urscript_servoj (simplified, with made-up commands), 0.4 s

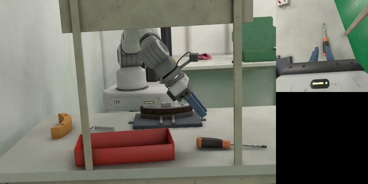R joints -25 53 66 43 59 88, 661 420 960, -10 59 -80, 99 10 -4, 24. Torso joints 498. Camera 1737 568 1255, -93 -30 -21, -29 95 -6
servoj([-0.4333, 0.9191, 1.1450, 0.7454, 1.0221, 1.5335])
rq_move(200)
set_torso([0.498])

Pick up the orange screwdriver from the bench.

servoj([-0.4067, 0.9749, 1.1453, 0.8344, 0.9744, 1.4028])
rq_move(125)
